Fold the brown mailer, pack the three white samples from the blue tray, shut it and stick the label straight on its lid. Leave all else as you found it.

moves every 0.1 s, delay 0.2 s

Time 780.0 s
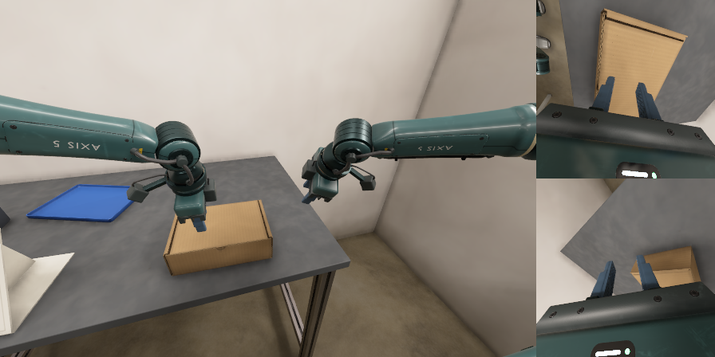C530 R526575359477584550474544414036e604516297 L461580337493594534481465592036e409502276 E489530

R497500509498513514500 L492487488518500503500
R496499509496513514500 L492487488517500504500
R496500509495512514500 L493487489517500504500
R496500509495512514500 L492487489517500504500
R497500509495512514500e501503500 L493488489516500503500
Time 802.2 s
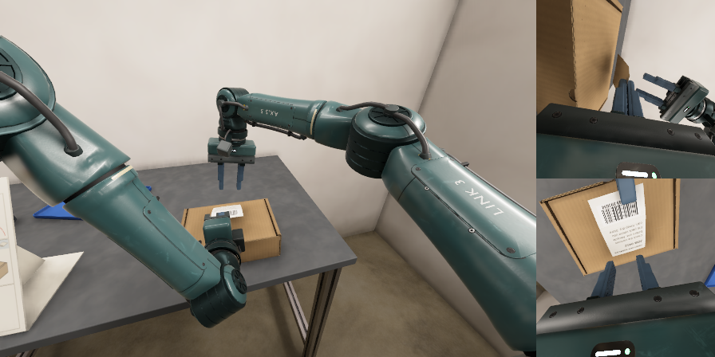C530 R474573361489599497402489481035e539524316 L473580341480519596496402519000e446505287 E489530

L501500500
hold
R499502500 L500502499
R499510500 L500510499
R499520500 L500517499500501500500e500517509
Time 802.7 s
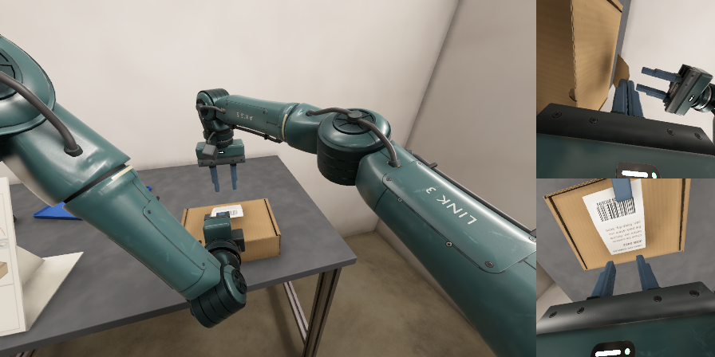C530 R472574361500600500402500479035e529525313 L473580341480519596496402519000e446505287 E489530

R499525500 L500518500501501500500e498521511
R498526499 L500516500502500500500e498520510
R498524499 L500514501503500501500e502518508
R499523500 L500512501
R500519501 L500507500
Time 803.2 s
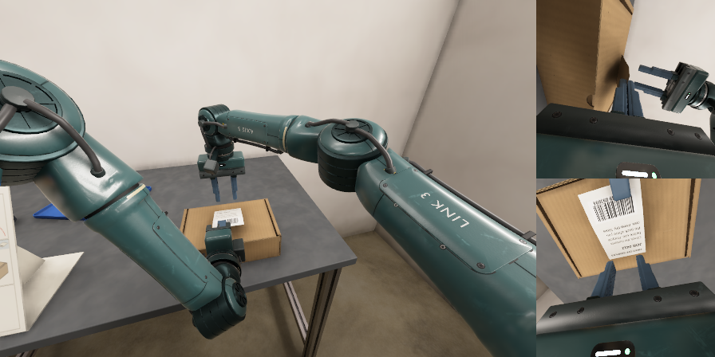C530 R471585361500600500402500479035e530530315 L473588341480517597496402517000e446514292 E489530

R500515500 L500503500
R500513500
R500511500
R500508500
hold
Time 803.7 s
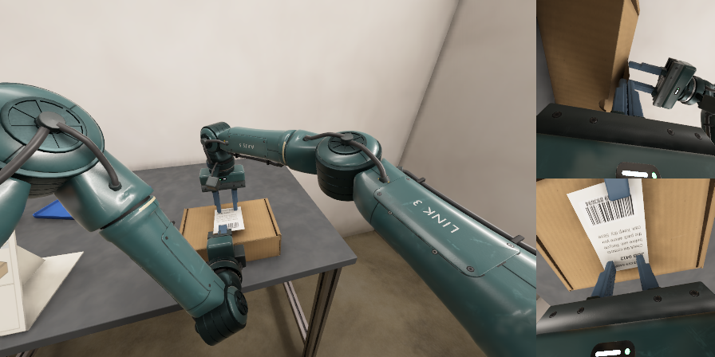C530 R471593361500600500402500479035e531534315 L473591341480516597497401516000e447516293 E489530

hold
L500500499500500500513
hold
L500500500
hold
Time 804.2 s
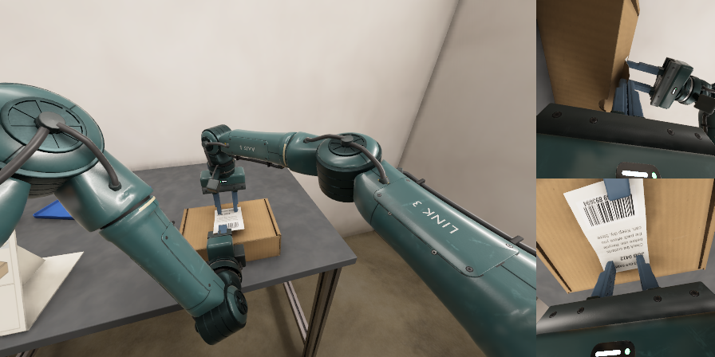C530 R471593361499600500402499479035e531534316 L473590341481516597497401516007e447516293 E489530

L500500500
L501500492
L503499483
L503497478498500500500
L501494479496500499500
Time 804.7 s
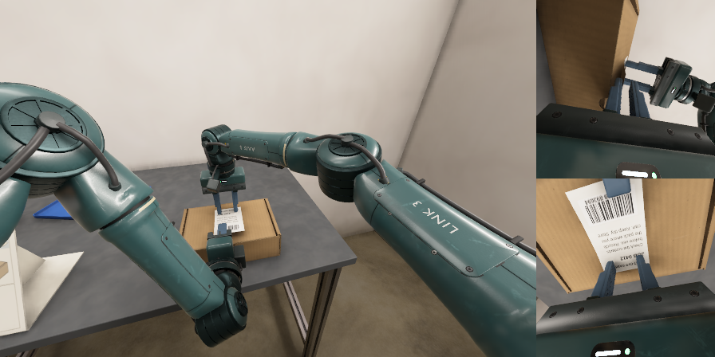C530 R471593361499600500402499479035e531534316 L473590340480516597497401515013e447516293 E489530

L494490484490499498500
R500503499 L488487490484499497500
R501497494 L483484493481500496500
R502491486 L480484493481500495500
R504491478 L474485494481500495500e449468465
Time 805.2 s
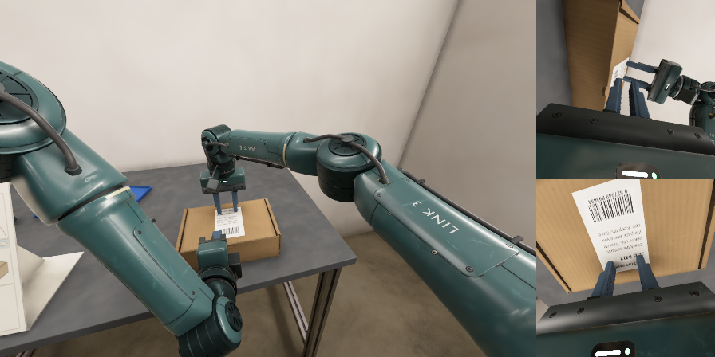C530 R471593361499600500402499479035e532533316 L471585330480533592494406532013e435505287 E489530

R506498474 L467486497481500496500e445475460
R504509481 L461487499480500496500e432492458
R501513493 L457488500481500496500e426512459
R500510499 L455488500481500496500e430524459
R500503500 L454488500481500496500e441529461
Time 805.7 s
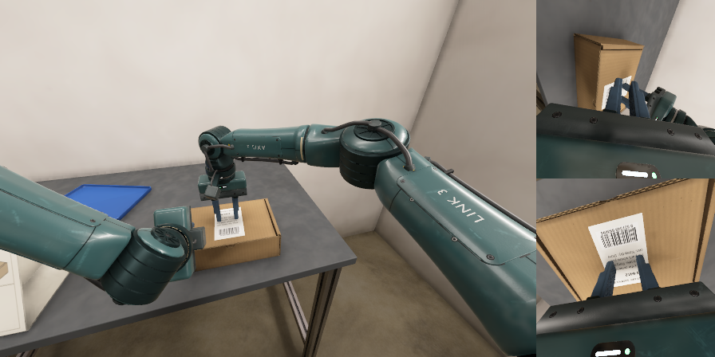C530 R473592352500600501402500479035e539529317 L457579328483561577488421560013e411495271 E489530

R502497494 L455488500480500496500e457523464
R503490487 L458488499482500496500e473514471
R505491478 L475491499489501497500e487506483
R505499474 L491496499
R504509483
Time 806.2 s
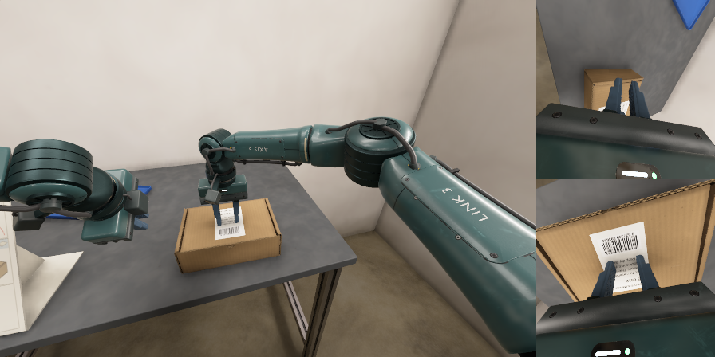C530 R474591348500600500402500479035e543526317 L432572328490586551482448584013e383507250 E489530

R502513494
R500510499
hold
hold
hold
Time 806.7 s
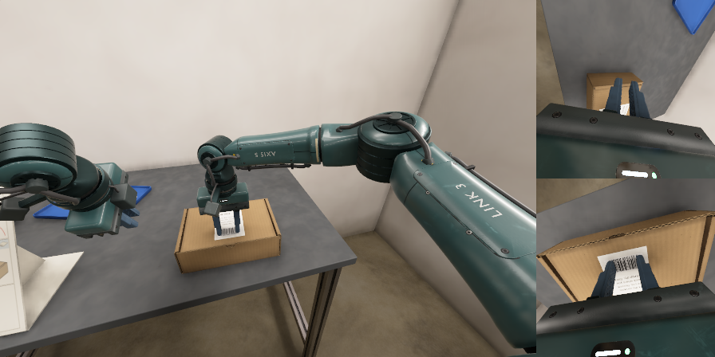C530 R475594342499600501402500479035e546527318 L431571328490586550482450584013e382507250 E489530

hold
L499501501
L498501502
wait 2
L500501500
hold
R501494500499500499540 L500501500499500500540
R503474500499500499540e502484496 L500500501499500500540
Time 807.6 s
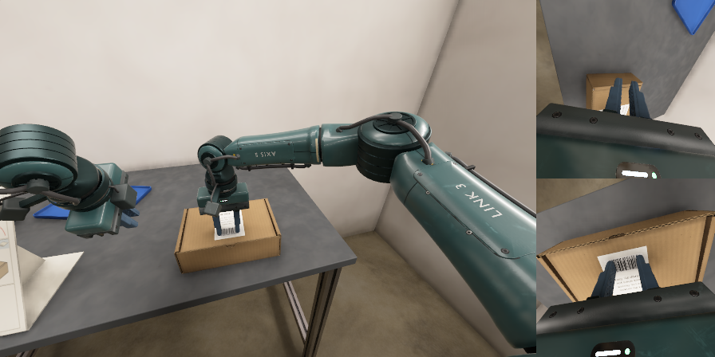C530 R475594342499600501402500479035e546527318 L431572328490586550482449584013e382507251 E489530

R512461502500500500540 L500499501500500501540
R528463504500500500534 L500499499500500501540
R541473506 L501500499500500500540
R546480508 L501500501500500500535
R548483507500500500500
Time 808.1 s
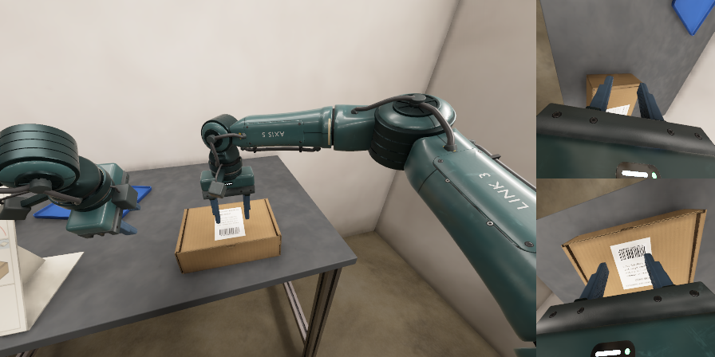C530 R481582342500600500402500479063e551520316 L431572328489587549482450585046e383507251 E489530

R548484507 L500500500
R548484507
R549483508
R548483508
R548484507
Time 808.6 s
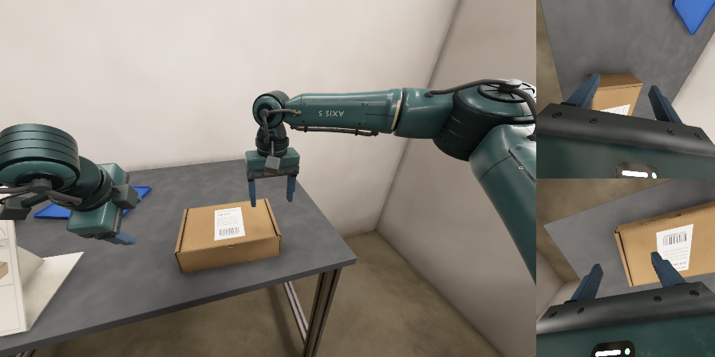C530 R505572346500600501402500479079e573516313 L431572328490587549482450585081e383507251 E489530

R537488505e525497488
R519494503
hold
hold
R500500500
